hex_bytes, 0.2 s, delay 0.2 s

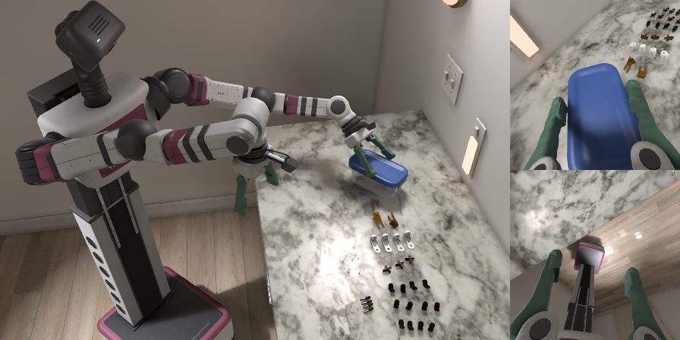R -49 799 800, 0 100 0, -63 0 -77, 100. L 305 1017 1119, 57 60 -56, -66 -8 -75, 96. Camera 1104, -4 67 74, 100 7 0

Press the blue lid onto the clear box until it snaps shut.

8008008008008008000007BF81181981280D82F1D3
